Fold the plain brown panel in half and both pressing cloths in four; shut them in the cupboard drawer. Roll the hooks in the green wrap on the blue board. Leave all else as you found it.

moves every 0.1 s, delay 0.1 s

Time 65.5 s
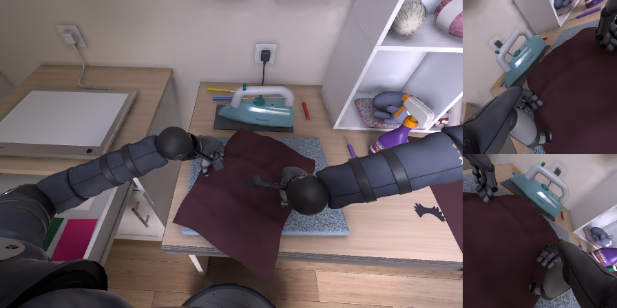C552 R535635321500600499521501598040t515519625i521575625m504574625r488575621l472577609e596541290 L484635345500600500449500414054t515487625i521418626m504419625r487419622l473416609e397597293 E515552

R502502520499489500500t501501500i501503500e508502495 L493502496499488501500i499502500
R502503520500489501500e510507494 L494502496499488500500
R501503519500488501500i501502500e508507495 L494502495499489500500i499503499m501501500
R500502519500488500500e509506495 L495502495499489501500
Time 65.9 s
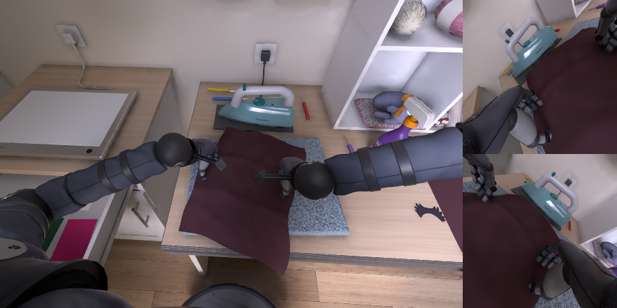C552 R536635328500600499505501600040t515519625i521575625m504574625r488575621l472577609e599540287 L481635343500600499465500406053t515487625i521418626m503420625r487419622l473416609e397599291 E515552

R500502519500488500500i500502501e506508496 L495502495499488501500
R500502519500488500500i500501501m501504501e503505498 L496502495500488501500i500499501m500500501
R499502519500488500500e502505499 L497502494500488500500
R499503517500490500500e502508499 L498502495499490500500
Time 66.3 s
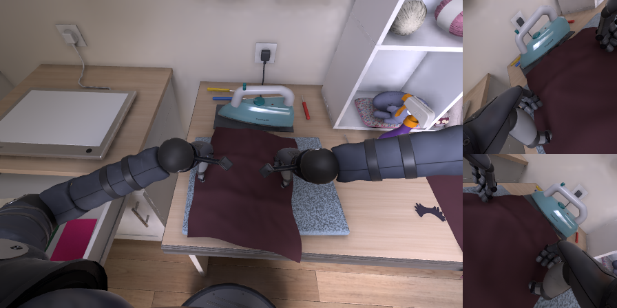C552 R536635336500600499487501599040t515519625i521575625m504574625r488575621l472577609e602542286 L478635341500600500482500402053t515487625i520420625m505419625r487419622l473416609e399602289 E515552

R500503509i500502500m500503501
Lm499502500
R500502502499500500500m499503501
Rm499503501
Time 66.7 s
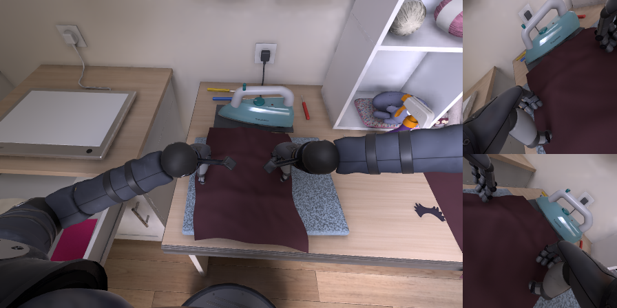C552 R535635340500600500478500597040t515519625i521574625m505575625r488575621l472577609e602544286 L478635339500600500491500400053t515487625i520420626m504418626r487419622l473416609e400603289 E515552

hold
R501503500 Lm500502500
R501503500500499500500i499501501 L500502497499498500500i501499500
R501503500499497500500m500503501 L500502494499497500500i501499499m500503499
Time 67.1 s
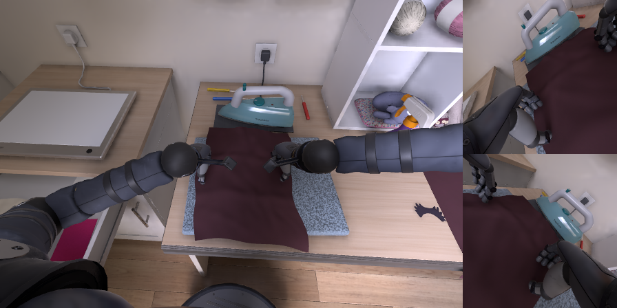C552 R535635340500600499477501597040t515519625i521575625m504575625r488575621l472577609e602544286 L478635339500600500491500400053t515487625i520420626m504418626r487419622l473416609e400603289 E515552

R501503501499496500500i500501500 L500502491499496500500
R501503501499496500500 L500502490499496500500
R501503500499496499500 L501502491499496500500
R501503500499496500500m500502501e503503498 L501501491499496501500i500501500
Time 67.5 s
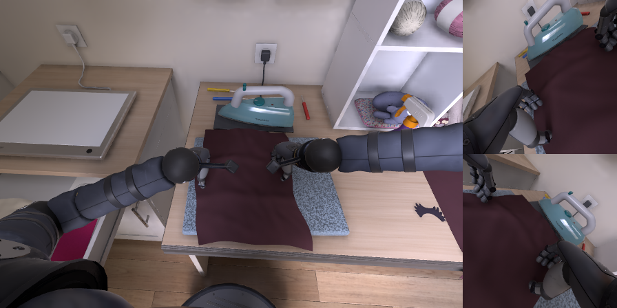C552 R535635340500600499472501596040t515519625i521575625m504575625r488575621l472577609e602543285 L478635336501600499497499400053t515487625i521419625m504420625r487419622l473416609e401605287 E515552

R501498498501498500500e510511493 L501497492501498500500
R502492494504501501500 L501491494504501500500i500501501m499502501
R502486491506503502500i500499500m500500499 L501485495506503500500m500499501
R502484491506504502500m500498499 L501484495507504500500
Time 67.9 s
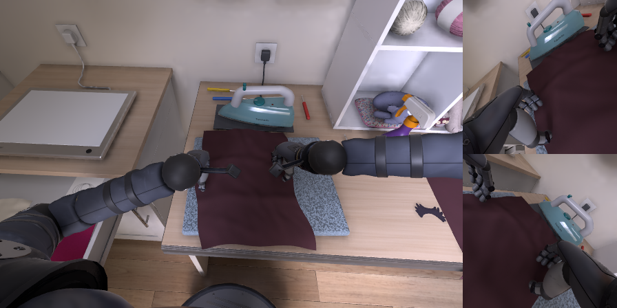C552 R536633338499600503471497596041t515519625i521576626m504576626r488575621l472577609e606546282 L478633332500600503498503400052t515487625i521419626m504421625r487419622l473416609e402606286 E515552

R502489494504503501500 L501489496
R501496498502501501500 L501495499502501500500
R500499500
R500500500
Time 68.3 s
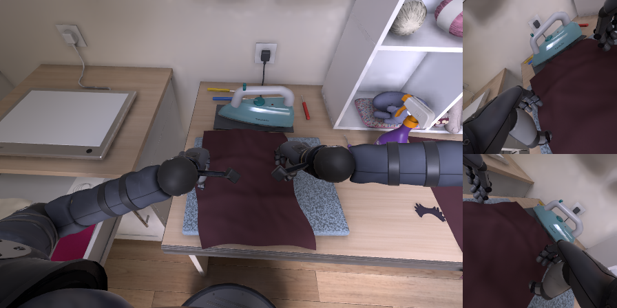C552 R536629337498600508474491596040t515519625i521574626m504575625r488575621l472577609e610547279 L479629332501600509495509400053t515487625i521419626m504420626r487419622l473416609e401605286 E515552

hold
B494500500
B481500500
B465500500
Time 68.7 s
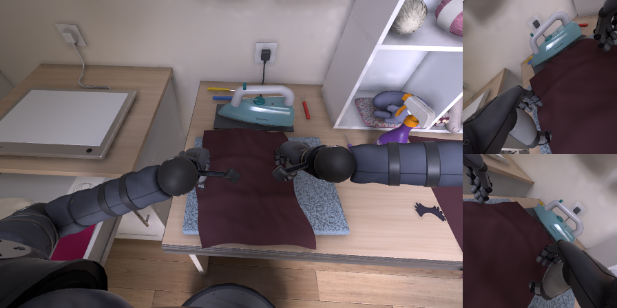C552 R536629336497600508474492596040t515520625i521574626m504575625r488575621l472577609e610546279 L479629331501600508495508400053t515487625i521419626m504420626r487419622l473416609e401605286 E515552

B453500499
B448500499
B451500499
L500501501 B461500500
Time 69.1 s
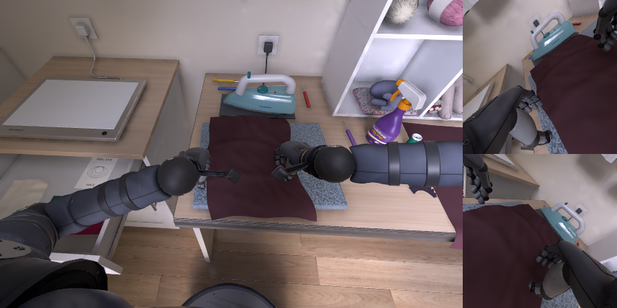C552 R536628337498600509473491596040t515520625i521574626m504575625r488575621l472577609e611547282 L479628332501600509495509401053t515487625i521419626m504420626r487419622l473416609e402605290 E515552

B476500500
hold
hold
hold
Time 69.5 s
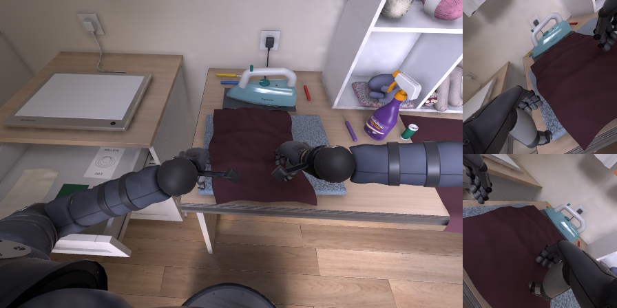C552 R536628337498600509474491596040t515520625i521574626m504575625r488575621l472577609e610547280 L479628332501600509495509401053t515487625i521419626m504420626r487419622l473416609e401605287 E515552

hold
hold
hold
hold
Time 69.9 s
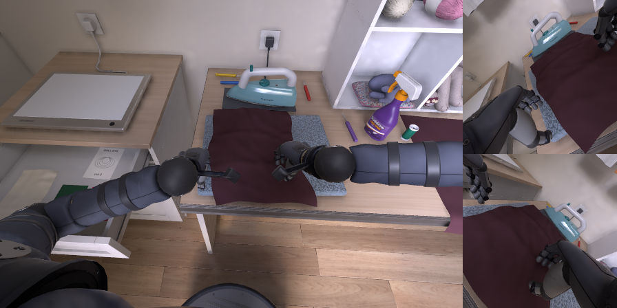C552 R536629337498600508474491596040t515520625i521574626m504575625r488575621l472577609e610547279 L479629332501600509495509400053t515487625i521419626m504420626r487419622l473416609e401605286 E515552

hold
hold
hold
R508488498502496501500
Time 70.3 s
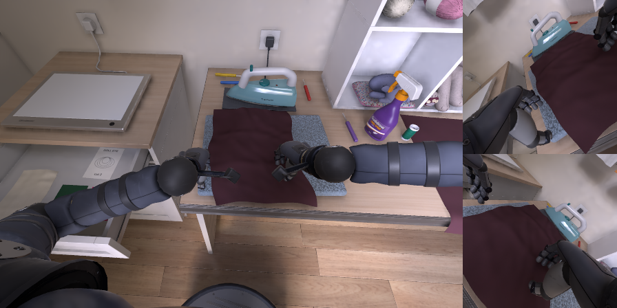C552 R536629337498600508474491596040t515520625i521574626m504575625r488575621l472577609e610547279 L479629332501600509495509400053t515487625i521419626m504420626r487419622l473416609e401605286 E515552

R516477498503492501500
R520472497504491501500
R519472496504491501500e522487473
R518473497503490502500e521487472
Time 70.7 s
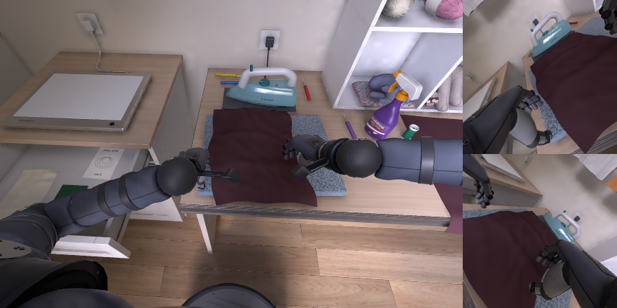C552 R543618336495599513462486591040t515520625i521574626m504575625r488575621l472577609e618540269 L479629332501600509495509400053t515487625i521419626m504420626r487419622l473416609e401605286 E515552

R518475498503491502500e516482475
R511483499502495501500
hold
hold
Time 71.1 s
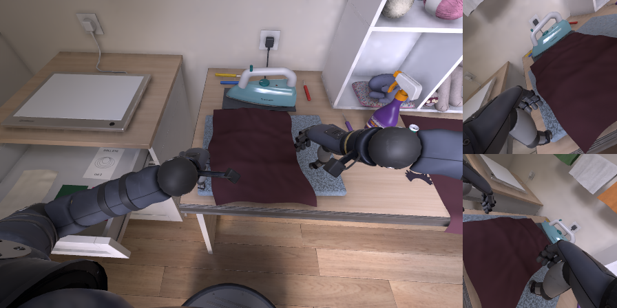C552 R548611335492598516455482587040t515520625i521574626m504575625r488575621l472577609e622535263 L479629332501600509495509400053t515487625i521419626m504420626r487419622l473416609e400605286 E515552

hold
hold
hold
hold
R496501498498501503500
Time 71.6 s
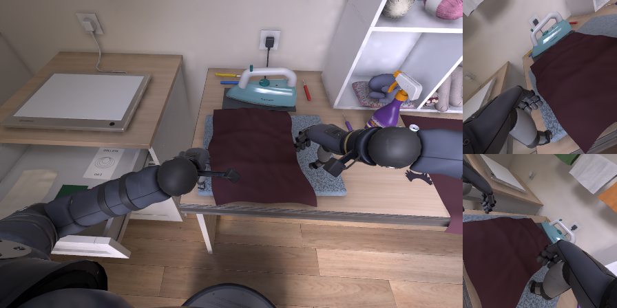C552 R548611335492598516455482588040t515520625i521574626m504575625r488575621l472577609e622535263 L479629332501600509495509400053t515487625i521419626m504420626r487419622l473416609e401605286 E515552

R491502495496503508500
R485503491492505513500
R479503488489507518500
R472501486485510523500
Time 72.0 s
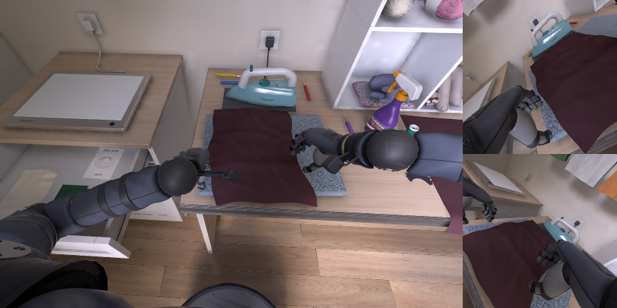C552 R543612332479597508462484591040t515520625i521574626m504575625r488575621l472577609e623537263 L479629332501600509495509400053t515487625i521419626m504420626r487419622l473416609e401605286 E515552

R468500483481512527500
R464496481477514532500
R463490481473517536500
R463484483469519539500
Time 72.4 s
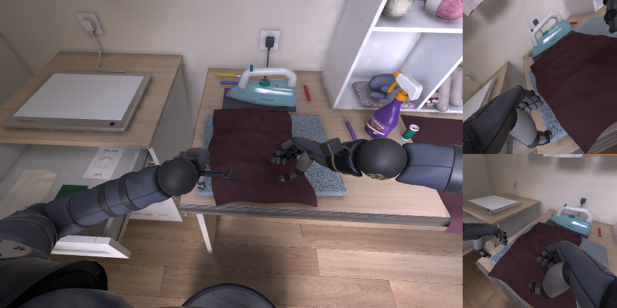C552 R527610324440579489484502599040t515520625i521574626m504575625r488575621l472577609e623545263 L479629332501600509495509400053t515487625i521419626m504420626r487419622l473416609e401605286 E515552

R465479485465520542500
R470473488461521544500
R477469493458521546500e501534489
R485467499455522548500e501538485
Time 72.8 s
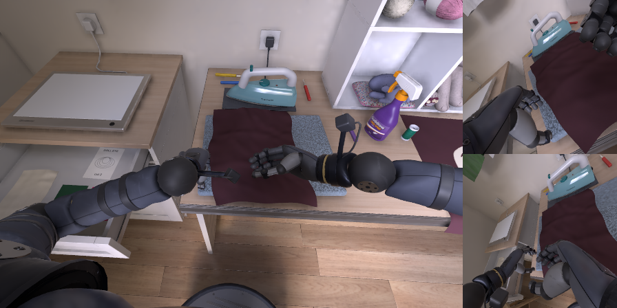C552 R510596318401509489496556583040t515520625i521574626m504575625r488575621l472577609e624561260 L479629332501600509495509400053t515487625i521419626m504420626r487419622l473416609e401605286 E515552

R494467504451521550500e500536484
R504470509449520552500e499533482
R514477513448520552500e498533479
R522485515447518553500e498534475
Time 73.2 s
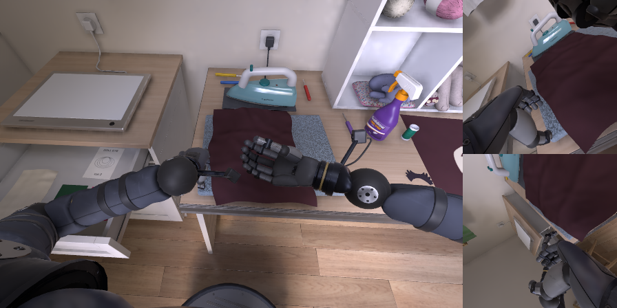C552 R511582323418451530464585539040t515520625i521574626m504575625r488575621l472577609e624572254 L479629332501600509495509400053t515487625i521419626m504420626r487419622l473416609e401605286 E515552

R529494515447517554500e497532473
R534502513447516556500e496530470
R537512510450516556500e496527469
R536518505453515554500e496524469
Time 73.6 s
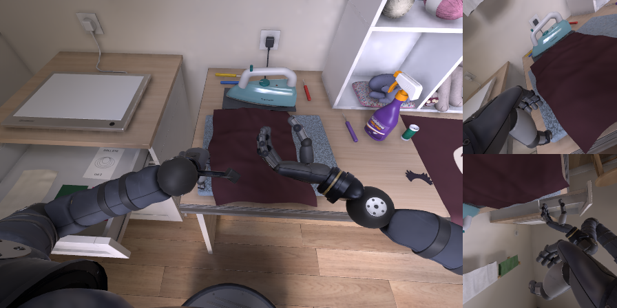C552 R527581331476454586411546500040t515520625i521574626m504575625r488575621l472577609e623584243 L479629332501600509495509400053t515487625i521419626m504420626r487419622l473416609e401605286 E515552

R534524500456514553500e495521468
R531527496459515551500e495517469
R529528491463515549500e495514470
R525528487466515546500e496512471
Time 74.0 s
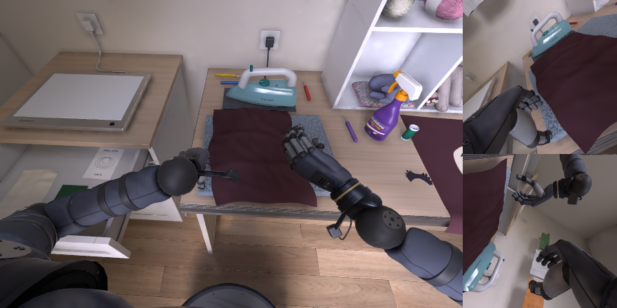C552 R542593331512514598405473515040t515520625i521574626m504575625r488575621l472577609e621593230 L479629332501600509495509400053t515487625i521419626m504420626r487419622l473416609e401605286 E515552

R521528485469515542500e496509473
R517526484473514538500
R514523483476514534500
R512520484479513530500
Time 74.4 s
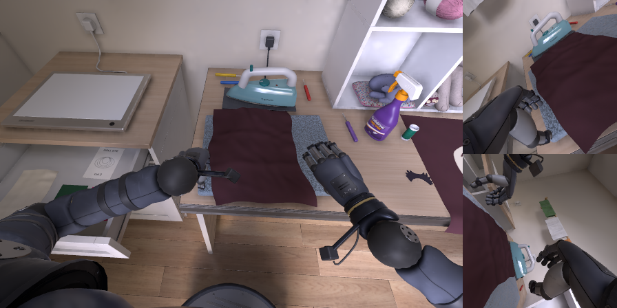C552 R551607324507561579441438553040t515520625i521574626m504575625r488575621l472577609e620596218 L479629332501600509495509400053t515487625i521419626m504420626r487419622l473416609e401605286 E515552

R509517485482512525500
R507514487486510521500
R505511489489508516500
R503508491491506511500
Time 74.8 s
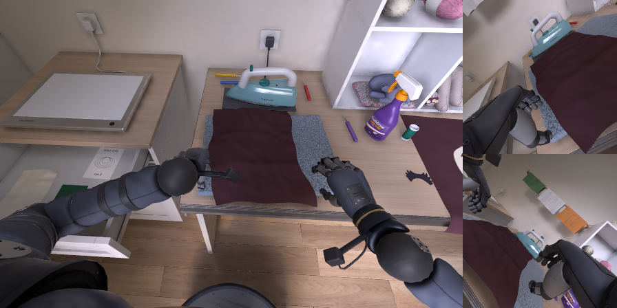C552 R554614317493579561475439575040t515520625i521574626m504575625r488575621l472577609e619597211 L479629332501600509495509400053t515487625i521419626m504420626r487419622l473416609e401605286 E515552

R502504494495504507500
R501502498498502503500
hold
hold
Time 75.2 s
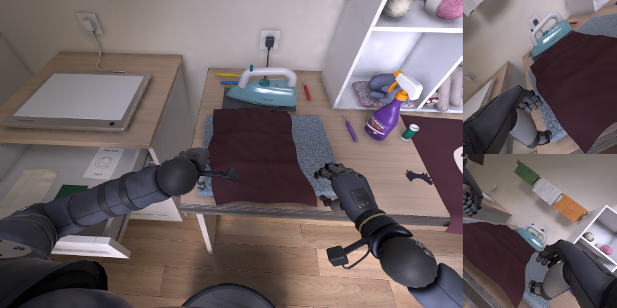C552 R555616315489582556484443580040t515520625i521574626m504575625r488575621l472577609e618597208 L479629332501600509495509400053t515487625i521419626m504420626r487419622l473416609e401605286 E515552

R500500500i500499500m500499500l500499500 L501500499501500500500t500499500i500501500m500501500r500501500l500501500
R500503498502500500500 L505499493506501500500t500497499r500502500l500502500
R499507496503500501500t500502500r500499500 L509498486512502499500t501490499i500505499m500503499r500504500l500504500
R499509495504500501500t500501500 L511497483514503499500t500498500i500502500m500501500
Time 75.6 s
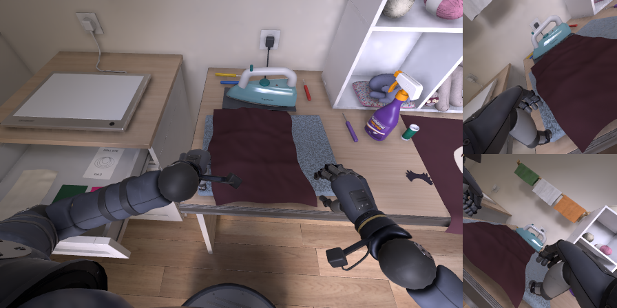C552 R555617314489581558484441579039t515520625i521574625m504574625r488575621l472576609e618597207 L480628330501599515494515401050t515485624i521420626m504421626r487420622l473418609e401606285 E515552

R499508495504501501500t500502500i500499500l500499500 L511497483515503499500t501489499i500507499m500504499r500504500l500504500
R499509495504501501500t499500500m500499500r500499500 L511498483515503498500t500500501i500503500m500503500
R499509495504501501500t499501500r500499500 L511498483514503498500t500494499i500504499r500504500l499504500
R499509495504500500500 L511498483514503499500t501484496i499509498m500505499
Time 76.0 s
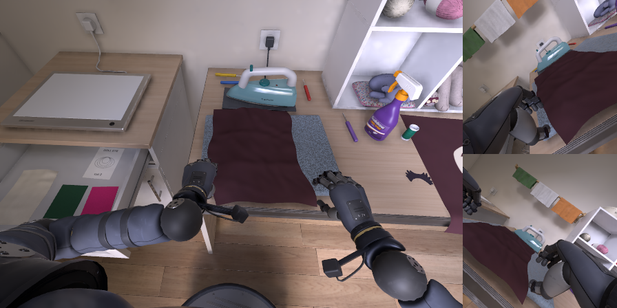C552 R554621312488577562486436576037t515521625i521573625m504573625r488574621l472575609e613601201 L485627323504593536491536407038t516478624i521426625m504424625r487424622l473422609e401609279 E515552

R498509495504500500500t500501500i500499500r500499500l500499500 L511498484515503499500t500499500i500501500m500500501r500503500l500503500
R499510496505501501500m500499500 L509503483515502498500t500497500i500502500m500501500e500505487
R499511495506501501500t500501500r500499500l500498500 L507507483515502498500t499509502i500498501m500502500
R498512495506501501500i500499500m500499500r500499500 L506509483516502498500i500499501m500503500l500501500
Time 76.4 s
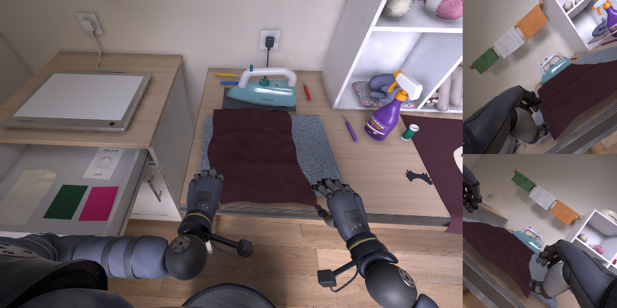C552 R554625311488573568487431571035t515522625i521572625m504572625r488573621l472575609e606605193 L489627317508583555489555417029t516472623i521430625m504426625r487428622l473426609e402613273 E515552

R498512494506501501500t500501500r500498500 L506509482516503497500t499504501i500500501m500503500r500501500l500501500
R499512495507501501500t500506499i500497500m500499500 L506509482515503497500t500497500m500499500
R499513495506501501500t500501500i500499500m500499500 L506510484514502498500t500500501m500501500
R499512497 L504510491509501499500t500501500
